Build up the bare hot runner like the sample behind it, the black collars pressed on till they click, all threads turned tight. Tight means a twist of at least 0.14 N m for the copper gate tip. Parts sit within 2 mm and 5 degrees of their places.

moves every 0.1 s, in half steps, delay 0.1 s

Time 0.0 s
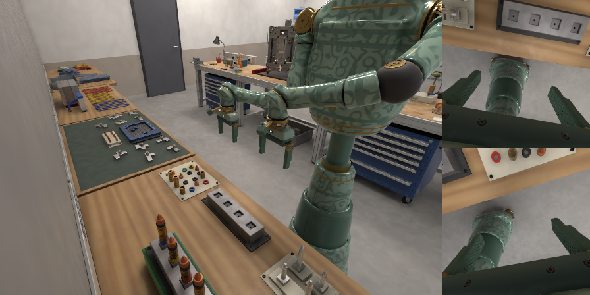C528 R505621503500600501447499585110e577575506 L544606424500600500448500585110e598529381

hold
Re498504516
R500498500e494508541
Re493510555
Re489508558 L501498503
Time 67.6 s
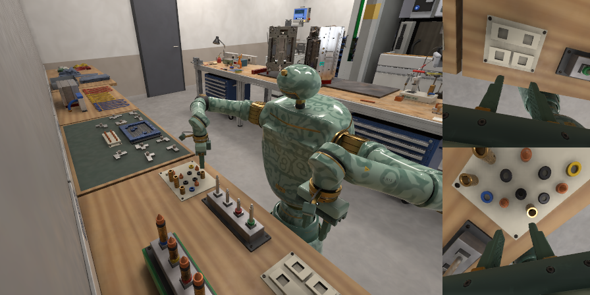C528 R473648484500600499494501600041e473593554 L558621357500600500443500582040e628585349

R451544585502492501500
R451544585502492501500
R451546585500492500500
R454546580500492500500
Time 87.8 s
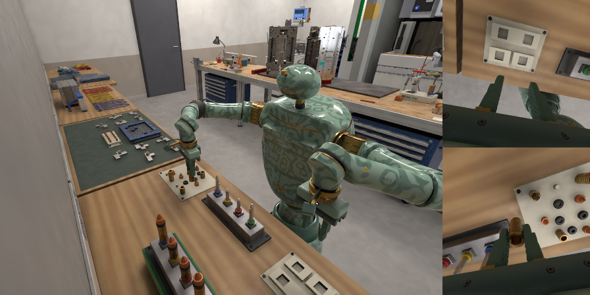C528 R467638451500600500451500587023e468591523 L558621357500600500443500582040e628585349

R584476424e516480414
R586476426
R585476427500500500500
R585476427
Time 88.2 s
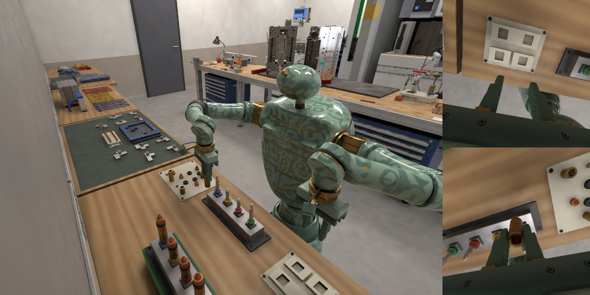C528 R485633434500600500451500587023e471586505 L558621357500600500443500582040e628585349

R583476426
R583476426e548482417
R586476426
R586476426
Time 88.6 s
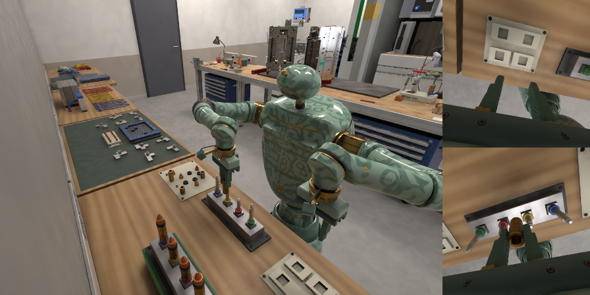C528 R503628418500600501451499587023e480580486 L558621357500600500443500582040e628585349

R581478429
R565480441
R547486457
R525492478
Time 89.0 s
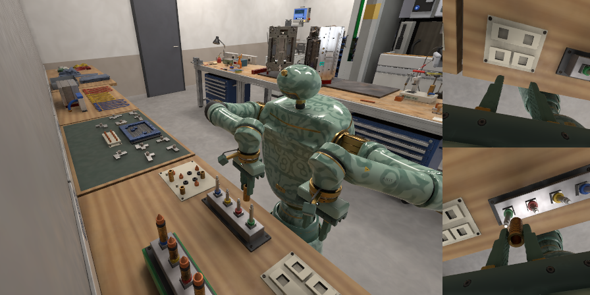C528 R519624403500600501451499587023e495576470 L558621357500600500443500582040e628585349

R506496495
hold
hold
hold
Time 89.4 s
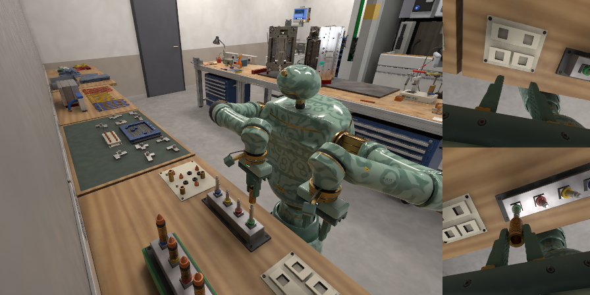C528 R522623400500600500451500587023e498575467 L558621357500600500443500582040e628585349

hold
hold
R499498502
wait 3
R502514501
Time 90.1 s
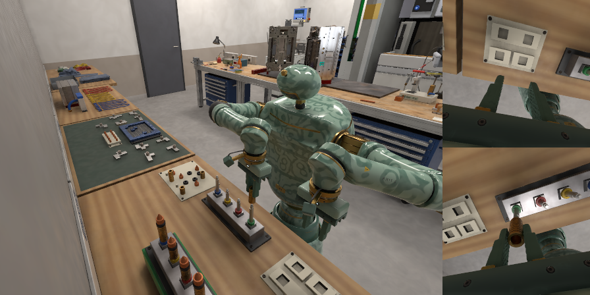C528 R522623400500600500451500587023e498575467 L558621357500600500443500582040e628585349

R500532500
R499542502
R499546502e488534499
R502556501e489546495
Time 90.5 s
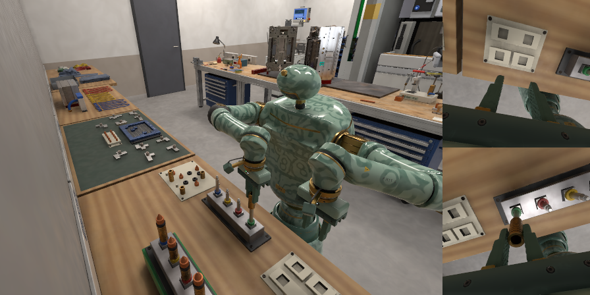C528 R522630400500600500451500587023e496579467 L558621357500600500443500582040e628585349

R502566501e490546498
R500560500e492540497
R500542500e496528499
R502524501
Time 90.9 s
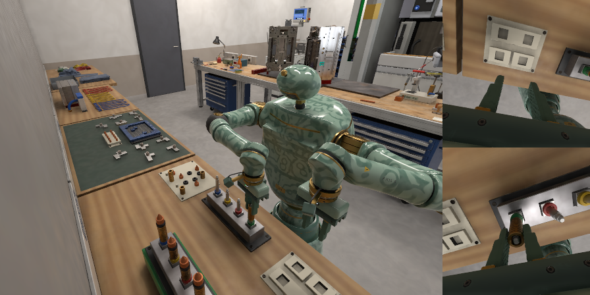C528 R522644400500600500451500587023e494588466 L558622357500600500443500582040e628585349

R502510501500500500511
hold
hold
hold
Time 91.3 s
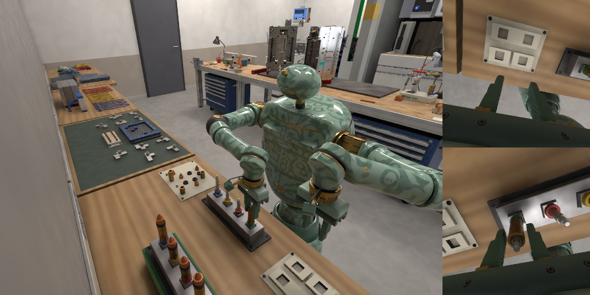C528 R522646400500600500451500587034e494591466 L558621357500600500443500582040e628585349

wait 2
R499478502
R499456502500500500504
R495432507
R487422515
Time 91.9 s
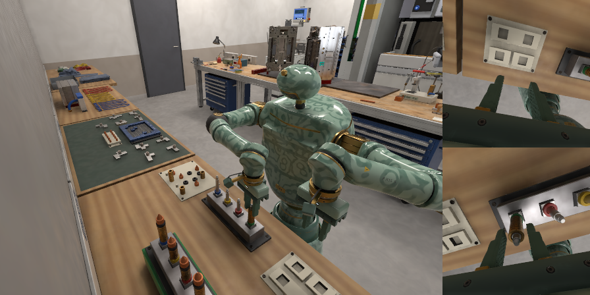C528 R522641400500600500451500587036e494587466 L558621357500600500443500582040e628585349

R460458536
R435504555
R422528563
R423532566e438532572
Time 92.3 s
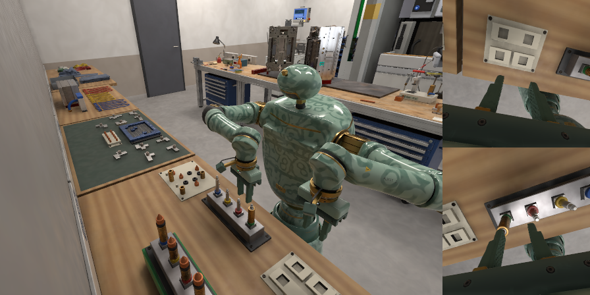C528 R512634409500600500451500587038e485583478 L558622357500600500443500582040e628585349

R426532565
R426530565
R424530564
R424532564
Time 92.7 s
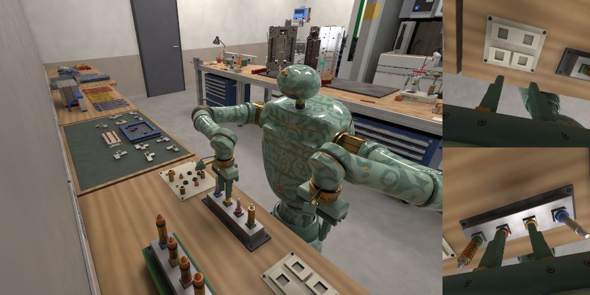C528 R498640421500600500451500587038e476588490 L558621357500600500443500582040e628585349

R426532565
R424530564e475536575
R426530565
R426530565
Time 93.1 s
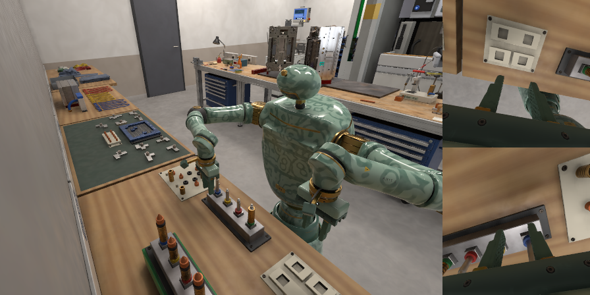C528 R481647435500600500451500587038e470595506 L558621357500600500443500582040e628585349

R424530564
R425530562
R424532564
R428530562
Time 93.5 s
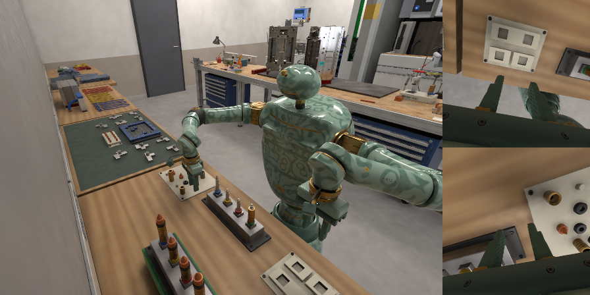C528 R465654449500600500451500587038e467601521 L558621357500600500443500582040e628585349

R441522549
R460516536
R480508518
hold
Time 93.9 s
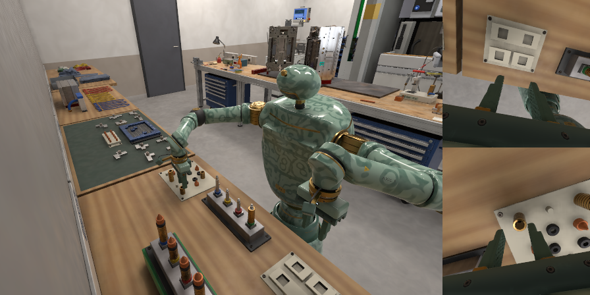C528 R452659460500600500451500587038e468605530 L558621357500600500443500582040e628585349

hold
hold
hold
R500514500
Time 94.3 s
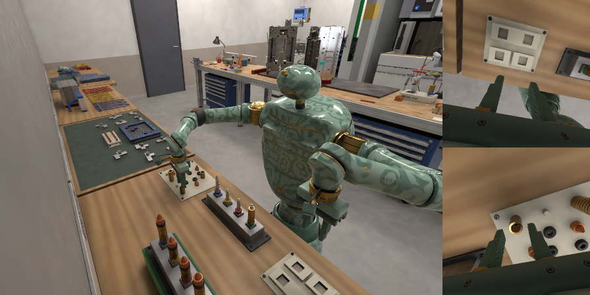C528 R452660461500600500451500587038e468605531 L558621357500600500443500582040e628585349

R500530500
R500538500
R502536501
R503522499
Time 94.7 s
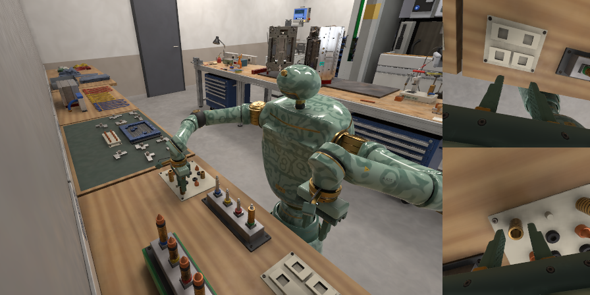C528 R451665461500600501451499587038e468608531 L558621357500600500443500582040e628585349

R502510501
hold
R500500500
R500498500497498501462
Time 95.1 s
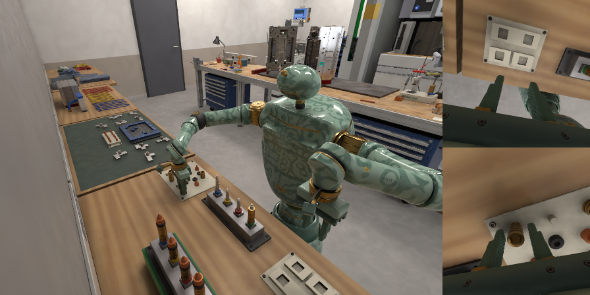C528 R452668461500600501451500587038e468609531 L558621357500600500443500582040e628585349

hold
R502500501500500500500
hold
hold
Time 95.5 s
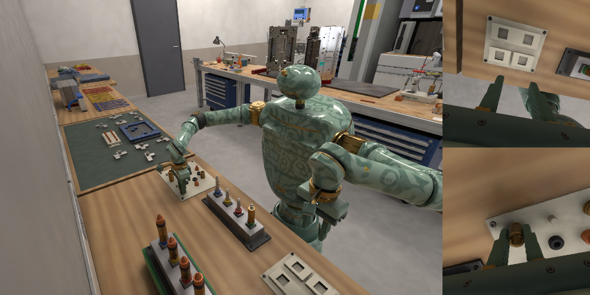C528 R452668461500600500450500587023e468610531 L558621357500600500443500582040e628585349

hold
R502480501
R504458498
R524442483
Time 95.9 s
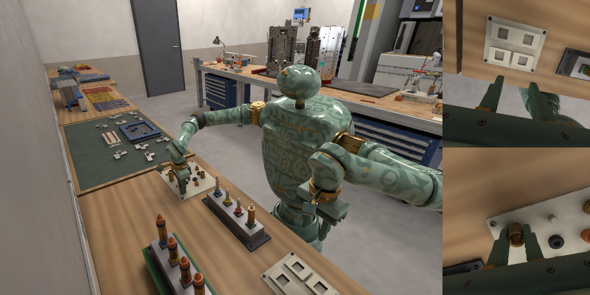C528 R452667461500600500450500587023e468609531 L558622357500600500443500582040e628585349

R551438465
R567442452
R575452445
R578458444e502474441
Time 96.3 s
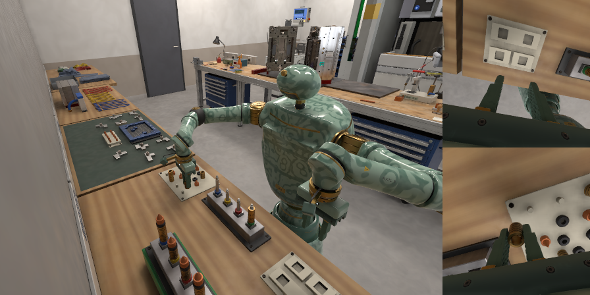C528 R460655454500600500450500587023e467601526 L558621357500600500443500582040e628585349

R578460444
R578458444
R578458444
R578460444
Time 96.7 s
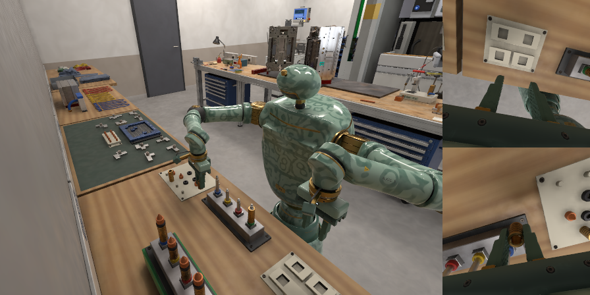C528 R477646442500600500450500587023e468595513 L558621357500600500443500582040e628585349

R579464443
R582470442
R582474442e532478425
R582480442e537484426
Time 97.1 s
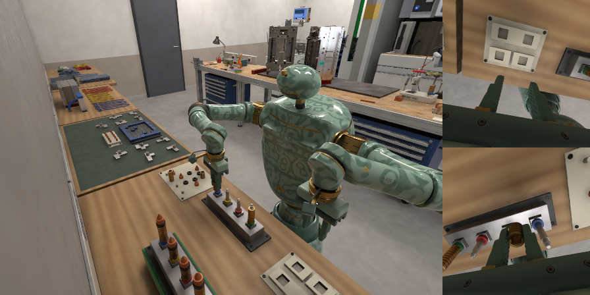C528 R496638427500600500450500587023e475585493 L558621357500600500443500582040e628585349

R579486443e541488426
R564492454
R544496468
R523498484
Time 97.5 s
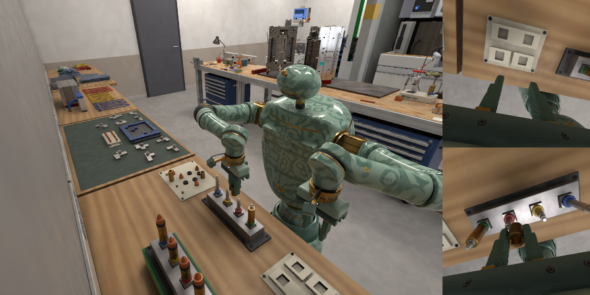C528 R510635417500600500450500587023e481583483 L558621357500600500443500582040e628585349

hold
R499498502
hold
R499502502
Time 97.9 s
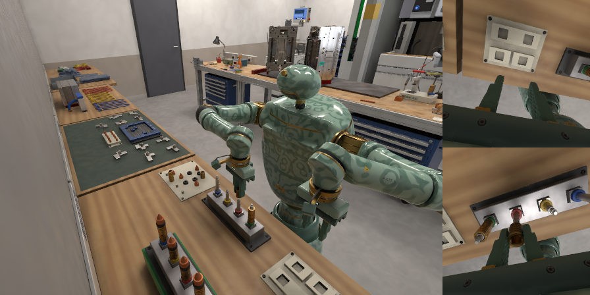C528 R512635414500600500450500587023e483583480 L558621357500600500443500582040e628585349

R499516502
R499534502
R500546500
R500552500
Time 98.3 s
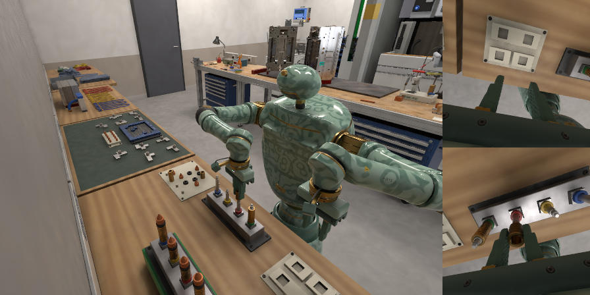C528 R512640414500600500450500587023e482587480 L558621357500600500443500582040e628585349

R502550501
R502544501
R500528500
R500512500500500500511
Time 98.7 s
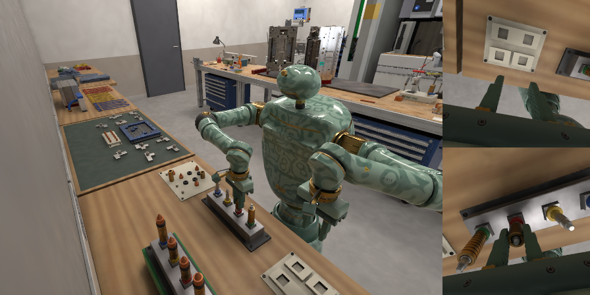C528 R512650414500600500450500587023e482593480 L558621357500600500443500582040e628585349

hold
R501500503
hold
hold
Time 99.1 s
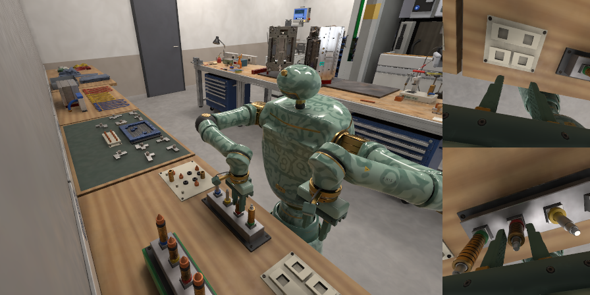C528 R512652414500600500450500587034e482594480 L558621357500600500443500582040e628585349

hold
R502474501
R501448503500500500504e503472499
R497420508500502500500
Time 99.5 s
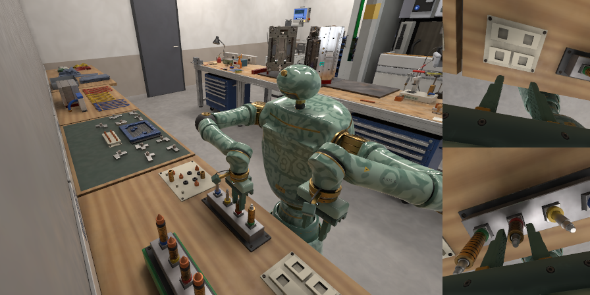C528 R512648414500600500450500587036e482592480 L558622357500600500443500582040e628585349

R491412520500506500500
R474434555500510500500
R458470588500516500500
R448492603501520498500e455490600
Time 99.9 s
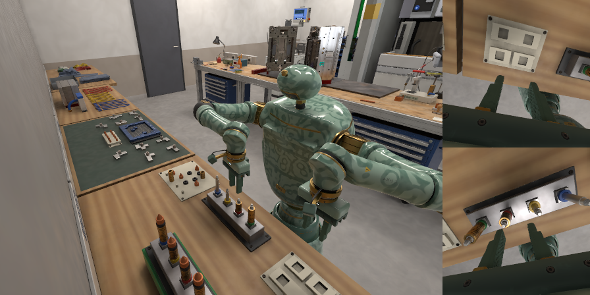C528 R508633422500600499455500589038e480581486 L558622357500600500443500582040e628585349

R448498603501522498500e460496606
R452494598503526499500e470492606
R456492596502528501500e481492601
R455512593502526501500e485508599
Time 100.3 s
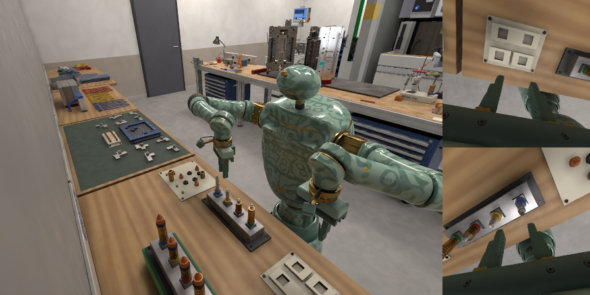C528 R498632444500600499472501596038e472579509 L558621357500600500443500582040e628585349

R454538595503522499500e488528599
R453554592503520499500
R456560588501518498500
R457560590500518500500
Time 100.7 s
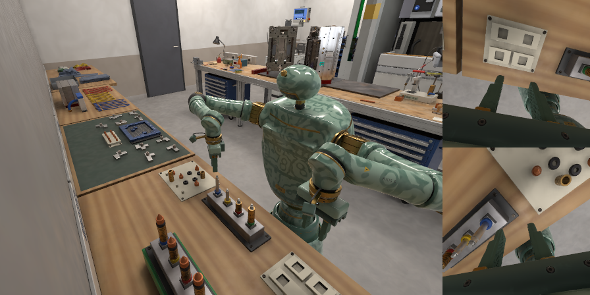C528 R488640464500600499488501599038e469584531 L558622357500600500443500582040e628585349

R457560590502520501500
R457560587502520501500
R459558584501520498500
R467546569500516500500
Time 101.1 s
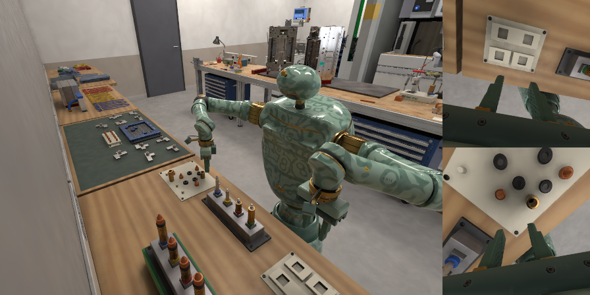C528 R479653483500600500502500600038e473594552 L558621357500600500443500582040e628585349

R476534552502510501500
R489518526502506501500
R497506508
hold
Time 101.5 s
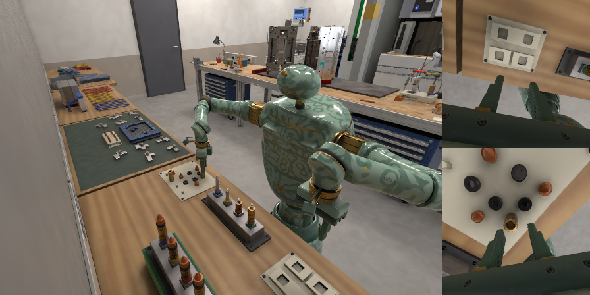C528 R475660492500600500509500600038e478598564 L558621357500600500443500582040e628585349

R500498500
hold
R498498499500506500500
R498498496500514500500
R495500494500524500500
